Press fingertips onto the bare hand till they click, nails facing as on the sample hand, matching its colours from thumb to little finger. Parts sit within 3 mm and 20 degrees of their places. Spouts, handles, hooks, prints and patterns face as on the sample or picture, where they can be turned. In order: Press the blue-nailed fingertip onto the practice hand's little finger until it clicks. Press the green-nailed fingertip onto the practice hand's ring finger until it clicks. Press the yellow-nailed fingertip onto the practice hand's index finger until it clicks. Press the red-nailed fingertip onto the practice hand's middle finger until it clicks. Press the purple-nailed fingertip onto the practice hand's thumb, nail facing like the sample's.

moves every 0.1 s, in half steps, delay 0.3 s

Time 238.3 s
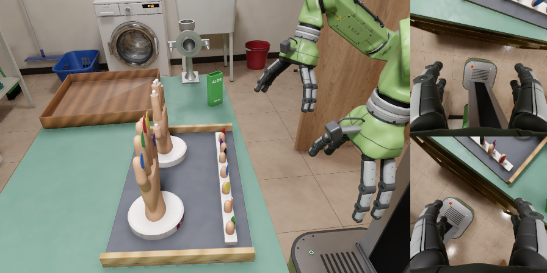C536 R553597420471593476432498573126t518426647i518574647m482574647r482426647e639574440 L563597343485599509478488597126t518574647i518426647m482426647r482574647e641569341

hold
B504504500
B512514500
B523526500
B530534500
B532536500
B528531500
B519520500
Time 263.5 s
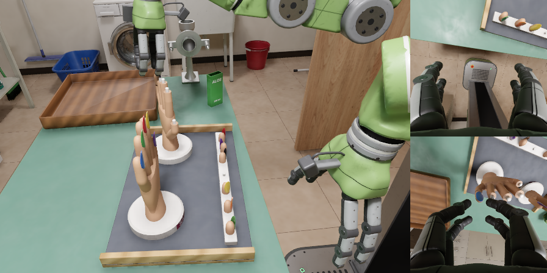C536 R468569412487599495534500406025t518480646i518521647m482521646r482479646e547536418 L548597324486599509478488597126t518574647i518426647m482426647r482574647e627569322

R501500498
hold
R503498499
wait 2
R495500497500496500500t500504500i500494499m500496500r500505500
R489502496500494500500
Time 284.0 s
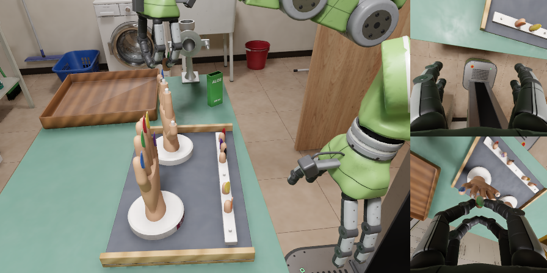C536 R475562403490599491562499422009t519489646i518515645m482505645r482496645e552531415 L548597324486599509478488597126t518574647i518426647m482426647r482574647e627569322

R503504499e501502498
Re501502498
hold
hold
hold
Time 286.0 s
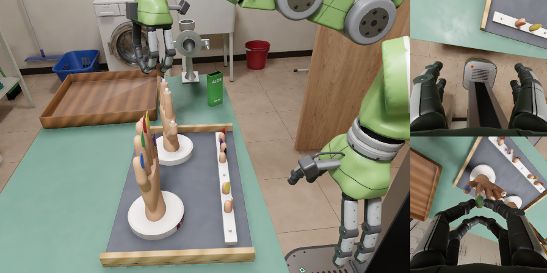C536 R472566404490599491562499422009t519489646i518515645m482505645r482496645e550532415 L548597324486599509478488597126t518574647i518426647m482426647r482574647e627569322

R503508502
R503510499
R503512499
R503516499
R502518501
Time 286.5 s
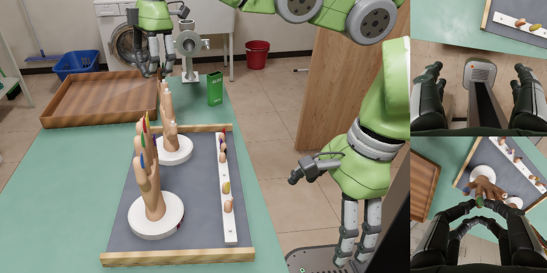C536 R472569404490599491562500422009t519489646i518515645m482505645r482496645e550534415 L548597324486599509478488597126t518574647i518426647m482426647r482574647e627569322

R503518499498500499500t500522489
hold
R503512499
hold
Rt500517492i500474488m500477486r500523486
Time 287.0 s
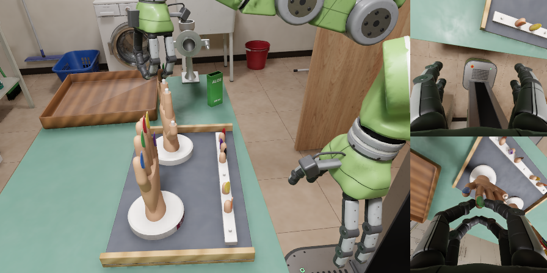C536 R472570404490599491562500422009t519489645i518515645m482505645r482496645e550534415 L549597324485599509478488597126t518574647i518426647m482426647r482574647e627569322

R504508497t500506498i500491497m500491496r500508496
R504506497t500499500i500500501m500501500r500499500
R504504497t500499500i500501500m500501500r500499500
Rt500499500i500502500m500502500r500499500
Rt500499499i500502499m500502499r500499499
R504498497t500497500i500504500m500503500r500497500
Rt500497499r500497500
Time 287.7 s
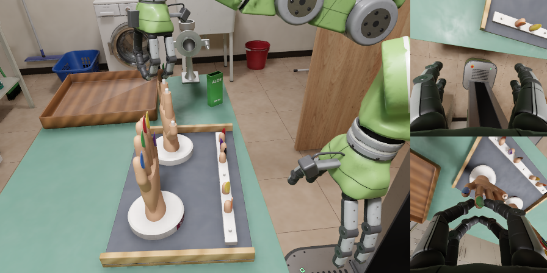C536 R472570404490599491562499422013t519487646i518516646m482507646r482493646e550534415 L548597324486599509478488597126t518574647i518426647m482426647r482574647e627569322

R503496499500502500500i500501500m500502500
R502496501500508500500i500499500
R501494503500514500500t500502500
R501492503500520500500
R501488503501526503500
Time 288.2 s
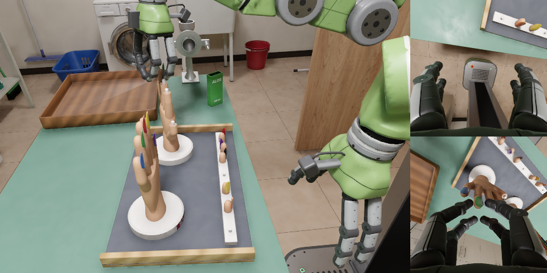C536 R472570403490599491562499421020t519483645i518519646m482510645r482490646e550535415 L548597324486599509478488597126t518574647i518426647m482426647r482574647e627569322

R501488503501528503500t500500501i500499500m500504500r500496500
R503490504502528501500i500498500
R503490502500522500500r500497500
R502492501500516500500t500499500i500499500m500504501r500496500
R502496501500508500500t500498500i500501501r500496501
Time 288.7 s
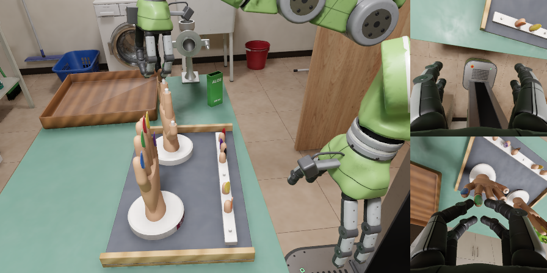C536 R472568404488599493546500411017t519484646i518518646m482511645r482489646e551533415 L548597324486599509478488597126t518574647i518426647m482426647r482574647e627569322

R502498501m500503501
Rm500502501
hold
Rt500502500i500497500m500498500r500503500
R502500501499498502500t500504500i500495500m500495500r500505500
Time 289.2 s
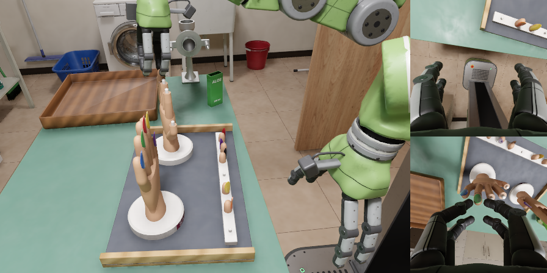C536 R472567404487599495535500406019t519483646i518518646m482517646r482483646e552532415 L548597324486599509478488597126t518574647i518426647m482426647r482574647e627569322

R502502501499496502500t500504500r500505500
Rt500504500i500495500m500496500r500505500
Rt500504500i500495500m500495500r500505500
Rt500499500i500500499m500495500r500505500
Ri500500499m500495500r500505500
Rm500495500r500505500
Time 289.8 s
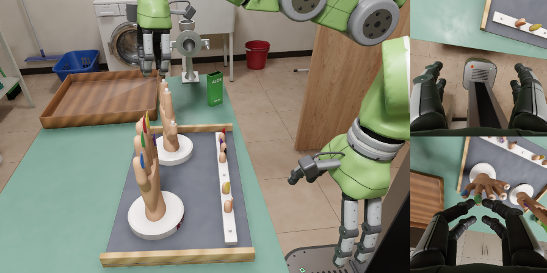C536 R472567405487599494536500407011t519487646i518514647m482513646r482489647e552533415 L548597324486599509478488597126t518574647i518426647m482426647r482574647e627569322

Rm500497500r500502500
Rt500510497i500487495m500488494r500513494
Rt500519492i500474488m500476486r500525485
Rt500524487i500467480m500468478r500532477
hold
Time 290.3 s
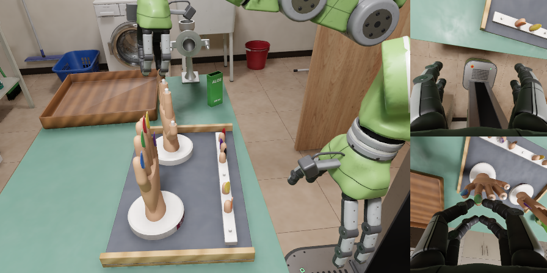C536 R472567405487599494536500407012t519485646i518514646m482507647r482493647e552533415 L548597324486599509478488597126t518574647i518426647m482426647r482574647e627569322

Rt500523487i500468480r500532478
Rt500522488i500468481r500531479
hold
R503504499
R502508501
R502514501
R502520501
R502526501
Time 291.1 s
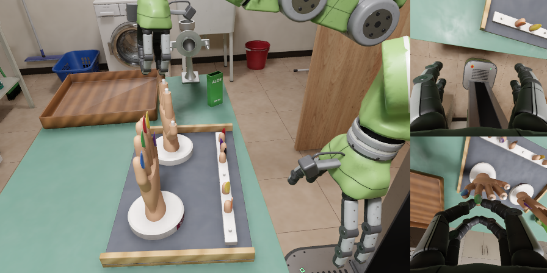C536 R472567405486599494536500407006t519489645i518511645m482505645r482496645e552533415 L548597324486599509478488597126t518574647i518426647m482426647r482574647e627569322

R502528501
R502528501
hold
hold
R500532500
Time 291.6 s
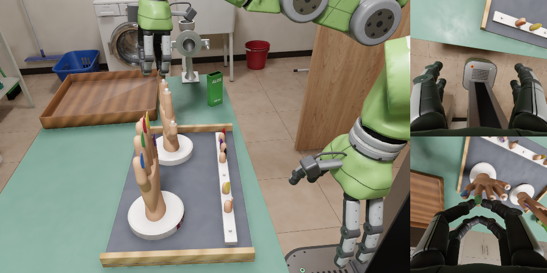C536 R472568405486599495536500407006t519489645i518511645m482505645r482496645e552533415 L549597324485599509478488597126t518574647i518426647m482426647r482574647e627569322

R500536500
R500538500
R499538502
hold
hold
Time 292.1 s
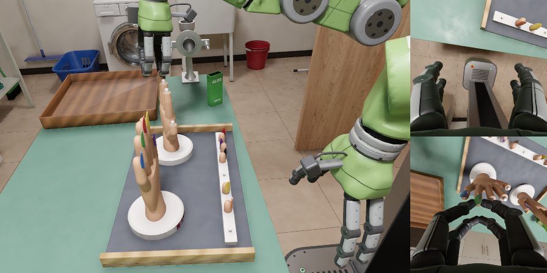C536 R472569405486599495536500407006t519489645i518511645m482505645r482496645e552534415 L549597324485599509478488597126t518574647i518426647m482426647r482574647e627569322

hold
R500524500
R500518500
R499512502500506500500
R501508503500516500500
R501508503500522500500
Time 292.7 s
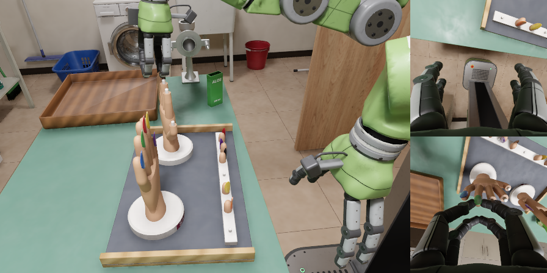C536 R472569405486599495536500407006t519489645i518511645m482505645r482496645e552534415 L549597324485599509478488597126t518574647i518426647m482426647r482574647e627569322

R501508503500522500500
R503508504500516500500
R503508504500510500500
hold
hold
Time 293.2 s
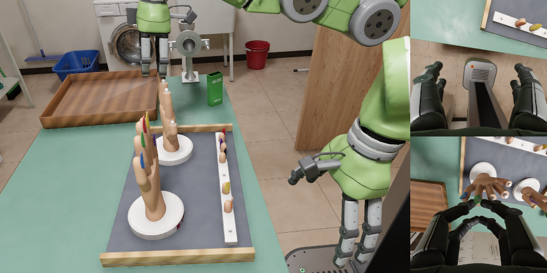C536 R471569405486599497523500403006t518489645i518511645m482505645r482496645e552533415 L548597324486599509478488597126t518574647i518426647m482426647r482574647e627569322

R502510501500506500500
R501512503500512500500
R503514504498518499500
R502514505498522499500
R502514505500520500500
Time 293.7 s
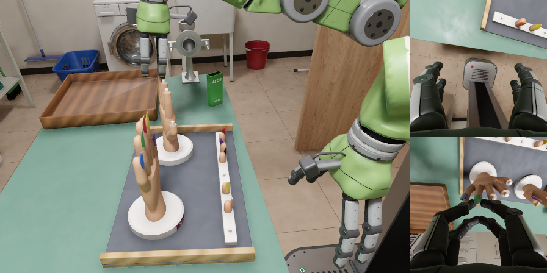C536 R471569405486599498518501402006t518489645i518511645m482505645r482496645e552533414 L549597324485599509478488597126t518574647i518426647m482426647r482574647e627569322

R503514504500514500500
hold
hold
R502510501500498500500t501517492i499475488m500476486r500524486
R502504501500494500500t500506498i500491497m500491496r500509496
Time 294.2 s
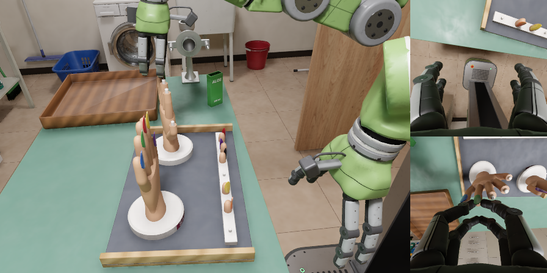C536 R471569406486599499503500400006t518489645i518511645m482505645r482496645e553532414 L549597324485599509478488597126t518574647i518426647m482426647r482574647e627569322

R502498501t500499500i500500501m500501500r500499500
R503494502t500499500i500501500m500501500
R503486502t500498499i500501499m500501499r500499499
R504480500t500498499i500501499m500502499r500499499
R503472499t500494500i500505500m500507500r500493500
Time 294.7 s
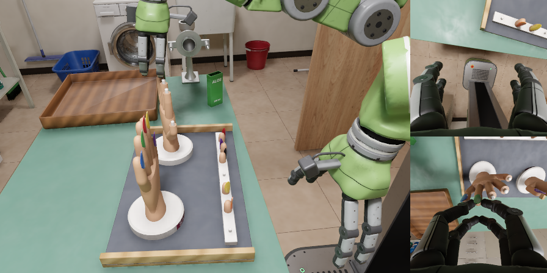C536 R471569406486599499506500400009t518487646i518512646m482507646r482494646e552532414 L548597324486599509478488597126t518574647i518426647m482426647r482574647e627569322

R503472499t500494501i500507501m500511501r500488501
R503480499m500510501r500488501
Rm500507501
Rt501499501i500502501
R502500501r500498500
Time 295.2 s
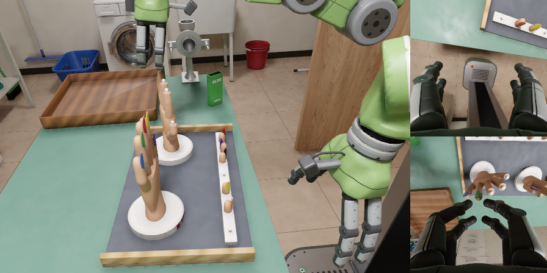C536 R472563406486599499506500400020t518481646i518518646m482515646r482486646e552529414 L548597324486599509478488597126t518574647i518426647m482426647r482574647e627569322

Rm500501500
hold
R503492499
R503478499
R510472490502504501500e500492496
R524478474502512501500e511502488
R534492464501522503500e521514482
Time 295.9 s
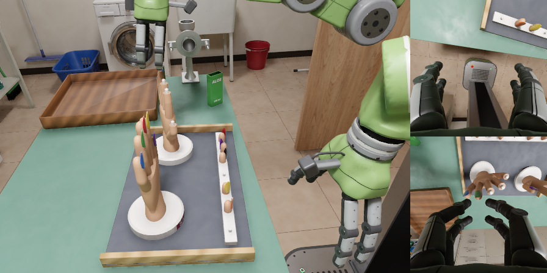C536 R471563406486599499506500400025t519480647i518520647m482520646r482480646e552528414 L548597324486599509478488597126t518574647i518426647m482426647r482574647e627569322

R538510461500532504500e529528482 Le497500501
R538524461500536504500e530534483 Le498498499
R537530463500538504500
R534532464500538504500
R535534467503540504500
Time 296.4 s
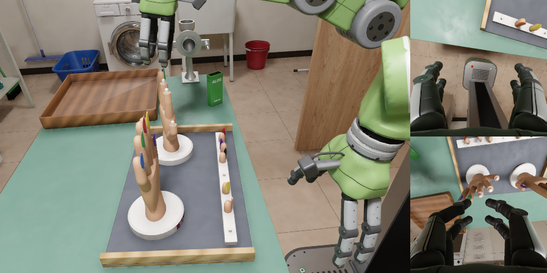C536 R477559400484599502491500400025t519480647i518520647m482520646r482480646e556530411 L548597324486599509478488597126t518574647i518426647m482426647r482574647e627569322

R535532467503538504500
R536532465503538504500
R536534465503538504500
R536534465503538504500
R536534465503538504500
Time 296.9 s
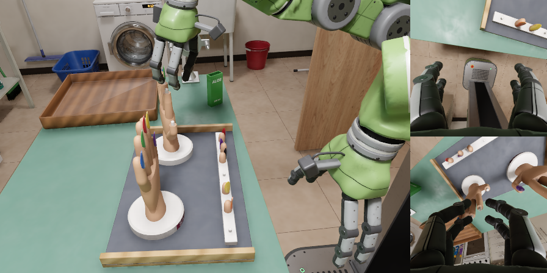C536 R486568391481598509458500409025t519480647i518520647m482520646r482480646e565536407 L548597324486599509478488597126t518574647i518426647m482426647r482574647e627569322

R536534465503540504500
R536534465503540504500
R534534464503538504500
R534534464503538502500
R536536465503538502500
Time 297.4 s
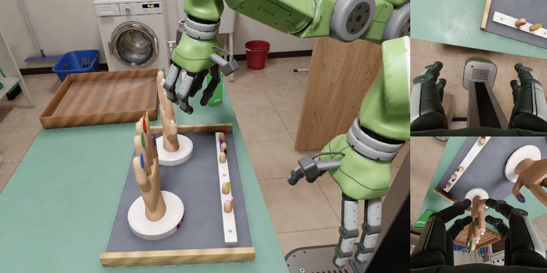C536 R495577381482597518429500430025t519480647i518520647m482520646r482480646e571541403 L548597324486599509478488597126t518574647i518426647m482426647r482574647e627569322

R536536465503538502500
R536536465503538502500
R533538466503540502500
R531542469503540502500
R525548475504536500500
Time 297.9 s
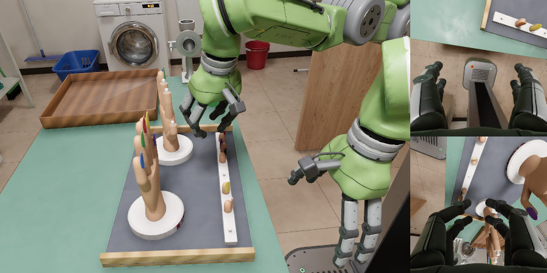C536 R504586372488596527409500458025t519480647i518520647m482520646r482480646e574541398 L548597324486599509478488597126t518574647i518426647m482426647r482574647e627569322

R519554483504530500500
R512556491502520501500
R506548497500510500500
R504534500
R502522501
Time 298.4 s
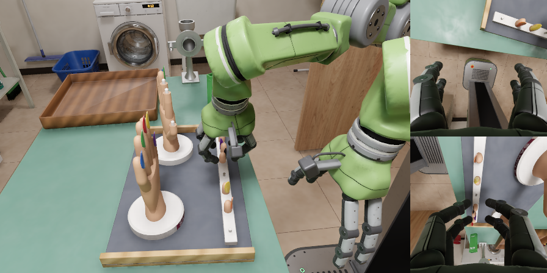C536 R511598365497594534401500490025t519480647i518520647m482520646r482480646e572540393 L548597324486599509478488597126t518574647i518426647m482426647r482574647e627569322

R502512501
R501506503
hold
hold
hold
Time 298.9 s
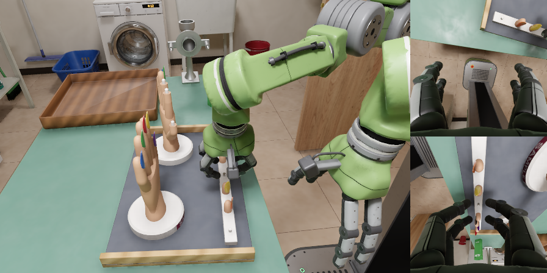C536 R511607364499594535400501494025t519480647i518520647m482520646r482480646e572544392 L548597324486599509478488597126t518574647i518426647m482426647r482574647e627569322

hold
hold
hold
R501500503
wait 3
R503514502e502514501
R503528502
R503532502
R502524501
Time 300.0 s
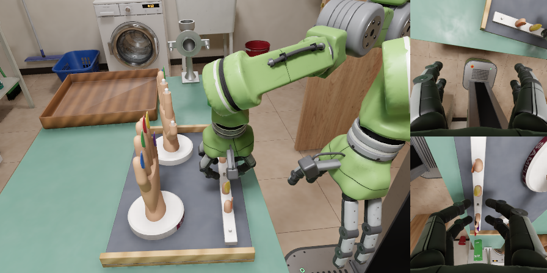C536 R511608365498594534400500494025t519480647i518520647m482520646r482480646e572544392 L548597324486599509478488597126t518574647i518426647m482426647r482574647e627569322

R502520501
R502514501
R502508501
hold
R501502503
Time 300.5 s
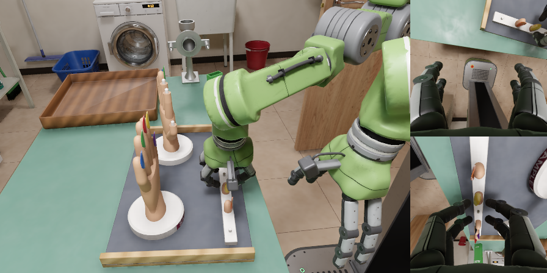C536 R511614365499594535400501494025t519480647i518520647m482520646r482480646e572548392 L548597324486599509478488597126t518574647i518426647m482426647r482574647e626569322

hold
hold
R502498501
hold
hold
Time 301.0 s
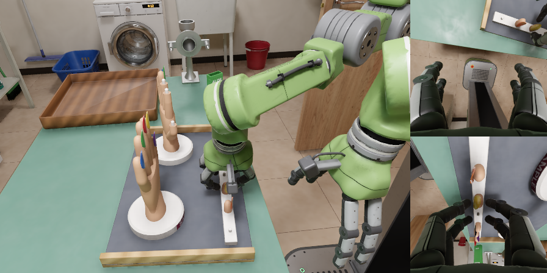C536 R511616365499594534400501494025t519480647i518520647m482520646r482480646e571549392 L548597324486599509478488597126t518574647i518426647m482426647r482574647e627569322

R502500501t500505500i500495500m500495500r500505500
hold
R502500501t500505500i500495500e502508501
Rt500505500i500495500m500495500r500505500
Rt500505500i500495500m500495500r500505500
Rt499500500i500499500m500495500
Rm500495500r500505500
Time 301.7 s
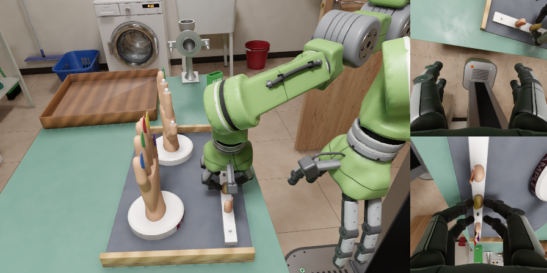C536 R511616364498594534400500494015t519485647i518516647m482516646r482484646e571550392 L548597324485599509478488597126t518574647i518426647m482426647r482574647e626569322

Rt500499499m500495500r500505500
Rm500495500r500505500
Rm500495500r500505500
Rt500505498i500492497m500494497r500505497
Rt500514494i500479490m500482490r500518490
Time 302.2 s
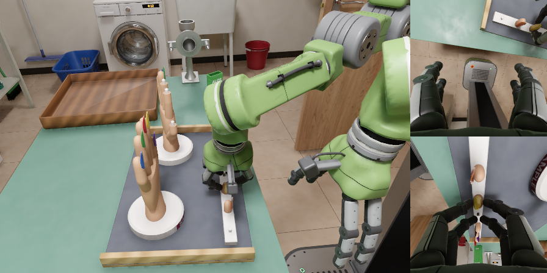C536 R511616364498594534400500494015t518484647i518515647m482509647r482491647e572550392 L548597324486599509478488597126t518574647i518426647m482426647r482574647e626569322

Rt500522489i500468482m500471481r500529481
Rt500524487i500466480m500469479r500531479
R501498503r500530480
R501486503t500523488i500467481m500470480
R501470503
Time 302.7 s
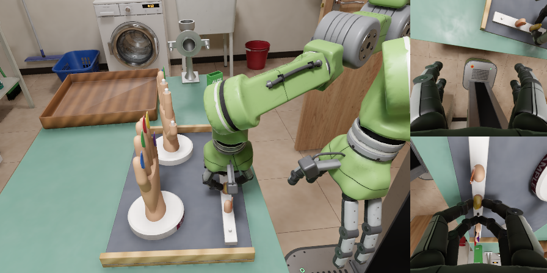C536 R511616365498594534400500494010t519487646i518513646m482505645r482495645e572550392 L548597324486599509478488597126t518574647i518426647m482426647r482574647e626569322

R498452508499492502500
R492442514500480500500
R484440521500470500500
R479446525500464500500
R477450529500460500500
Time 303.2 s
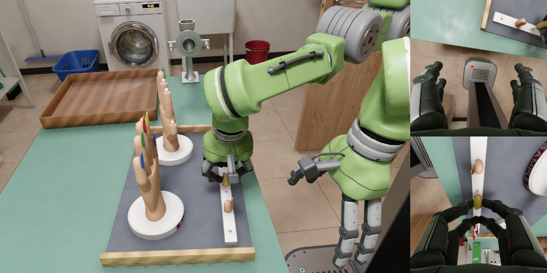C536 R510609365496594534400500490009t519487645i518513646m482504645r482495645e572548393 L548597324486599509478488597126t518574647i518426647m482426647r482574647e626569322

R477450529500460500500
R476452530502460501500
R476452530502460501500
R475454532500460500500
R476454530500460500500
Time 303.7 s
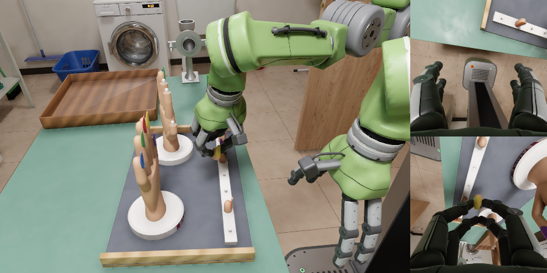C536 R504595372486594530409500458009t519487645i518513646m482504645r482495645e575546397 L548597324486599509478488597126t518574647i518426647m482426647r482574647e626569322

R475454532502462501500
R475454529502462501500
R475454529500460500500
R472454530500460500500
R472454530500460500500
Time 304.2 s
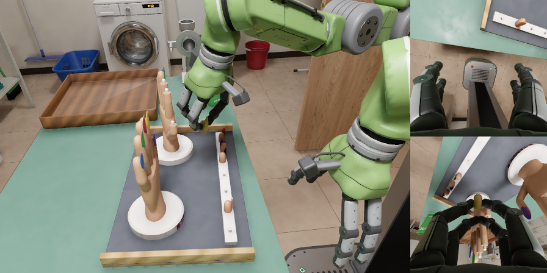C536 R497584379475594524430500429009t519487645i518513646m482504645r482495645e576547402 L548597324486599509478488597126t518574647i518426647m482426647r482574647e626569322

R473456528502460501500
R473458528502460501500
R470458529500460500500
R468460528500464500500
R468466524500472500500
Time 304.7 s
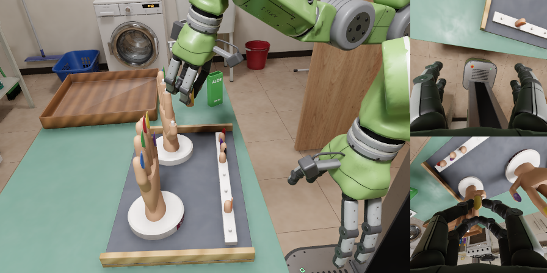C536 R489572386469594514460500408009t519487645i518513646m482504645r482495645e573545406 L548597324486599509478488597126t518574647i518426647m482426647r482574647e626569322

R468474521500482500500
R467478518499488502500
R474492513
R483502506
R494508503
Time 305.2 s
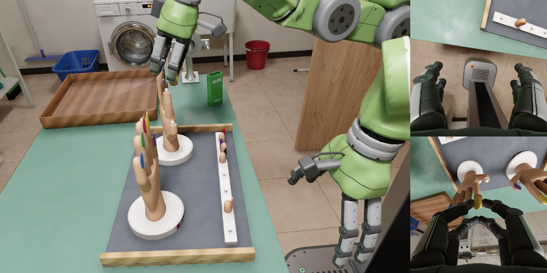C536 R480564392467594505485500401009t519487645i518513646m482504645r482495645e566542408 L548597324485599509478488597126t518574647i518426647m482426647r482574647e626569322

R500504500
R503504499
hold
hold
hold
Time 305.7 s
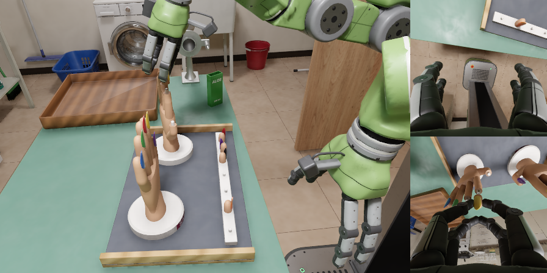C536 R476564393466594504486500401009t519487645i518513646m482504645r482495645e563542409 L548597324486599509478488597126t518574647i518426647m482426647r482574647e626569322

hold
R502508501498492499500
R500516500495486497500
R502514501497488498500
R502508501
R502506501i501467481
R502508501i501467481
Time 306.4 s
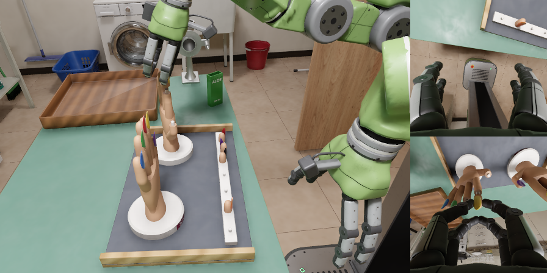C536 R476566393467594501491498400009t519487645i518513646m482504645r482495645e563543409 L548597324486599509478488597126t518574647i518426647m482426647r482574647e626569322

R502510501i501467481
R502514501i501467481
R502516501i501467481
R501518503i501467481
Ri501467481
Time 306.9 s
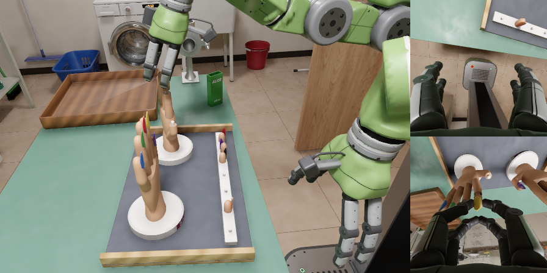C536 R476568393467594500493498400009t519487645i518513646m482504645r482495645e564544410 L549597324485599509478488597126t518574647i518426647m482426647r482574647e626569322

R499514502t500522489i502467481
Ri502467481
Ri502467481
Rt500517492i501474487m500477486r500523486
R502510501t500506498i500490497m500492496r500509496
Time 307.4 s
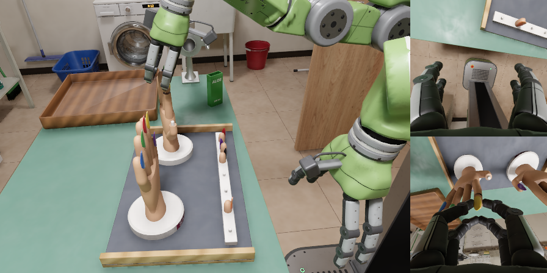C536 R476569393467594500493498400009t519487645i518513646m482504645r482495645e564544410 L549597324485599509478488597126t518574647i518426647m482426647r482574647e626569322

R502506501t500499500i500500501m500501500r500499500
Rt500499500i500501500m500501500r500499500e497510501
R500504500t500498500i500501500m500501500r500498500
R502498501t500498500i500501499m500501500r500498500
Rt500497499i500502499m500502499
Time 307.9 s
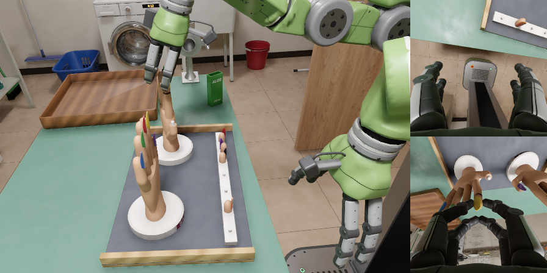C536 R476569393467594500493498400013t518486646i518514647m482506646r482493645e564544410 L548597324485599509478488597126t518574647i518426647m482426647r482574647e626570322

Ri500502499
Rt500500499m500502500r500499500
R502494501499492497500t500501501m500507501r500493500
R500492500501484494500i500500501m500508502r500492501
R499488497503474490500t500500502i500500501m500508501
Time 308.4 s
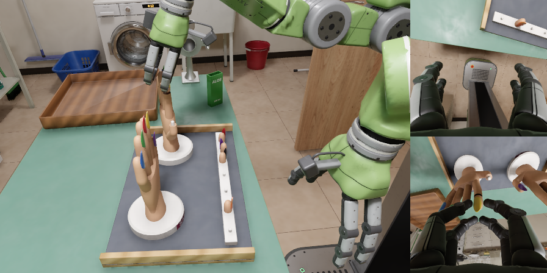C536 R476570393467594500493498400019t518482645i518517646m482508645r482491646e564545410 L548597324486599509478488597126t518574647i518426647m482426647r482574647e626570322

R500488496503470490500r500496501
R502488497502472492500
R501492498501480494500t500499500
R502494501502490497500r500499500
Ri500501500
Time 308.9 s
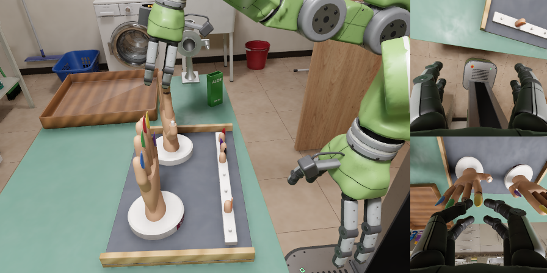C536 R476568392474596496512499401019t518483647i518518646m482517646r482483646e560542410 L548597324486599509478488597126t518574647i518426647m482426647r482574647e626570322

hold
R503500499
hold
hold
hold
R503500499
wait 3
R502500501500496500500t500505500i500495500m500495500r500505500
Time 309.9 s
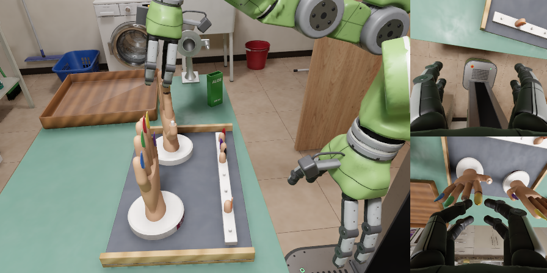C536 R476567392476597496518500402020t518482647i518518647m482518646r482482647e559540410 L548597324486599509478488597126t518574647i518426647m482426647r482574647e626570322

R502500501498492499500
Rt500505500i500495500r500505500
R503498499500496500500t500505500i500495500m500495500r500505500
Rt500501500i500498500m500495500r500505500
Ri500500499r500505500
Rt500499499i500500499m500495500r500505500
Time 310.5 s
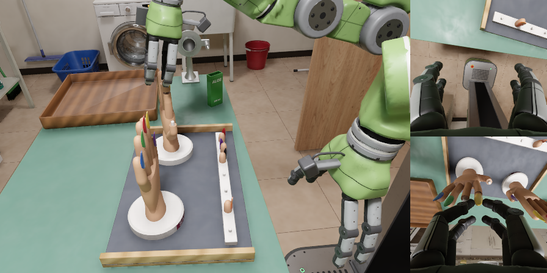C536 R476567392477597494522499402012t518486647i518514647m482513646r482487647e558540410 L548597324486599509478488597126t518574647i518426647m482426647r482574647e626570322

Rm500495500r500505500
R502500501t500501500m500498500r500502500
Rt500511496i500487495m500488494r500513493
Rt500519491i500474487m500476485r500525484
Rt500525487i500466480m500468478r500532477
